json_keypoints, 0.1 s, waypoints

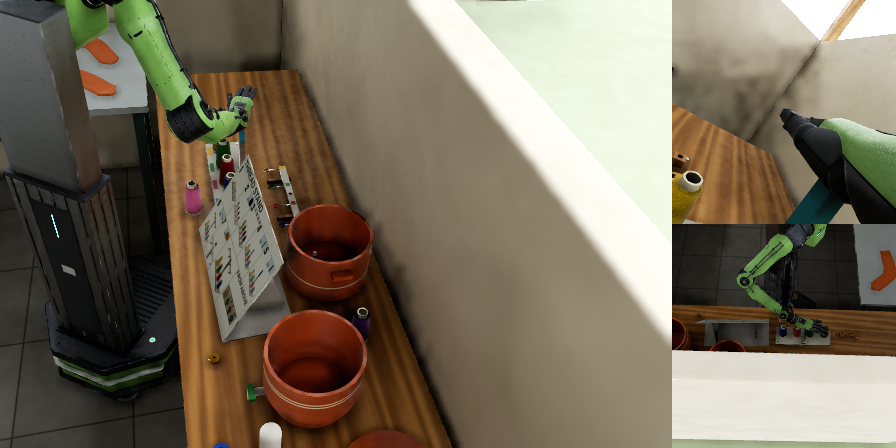R 352 -319 204, 48 12 -87, 84 23 50, 29, tips 56 104 74, 26 144 97, 4 153 102, -17 144 98. Camera -1095 -1081 1316, 70 20 -69, 35 -93 9
{"arm": {"points": [294.4, -333.8, 307.9, 331.3, -324.6, 191.5, 372.8, -313.3, 216.0], "thumb": [55.6, 104.0, 74.0], "index": [26.3, 143.8, 97.0], "middle": [4.3, 153.2, 102.1], "ring": [-17.5, 144.3, 97.5]}}

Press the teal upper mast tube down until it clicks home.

{"arm": {"points": [291.4, -334.8, 302.6, 326.9, -326.7, 185.7, 367.9, -316.1, 208.9], "thumb": [56.4, 103.8, 73.9], "index": [26.3, 143.8, 97.1], "middle": [4.7, 153.3, 102.1], "ring": [-17.4, 144.5, 97.4]}}
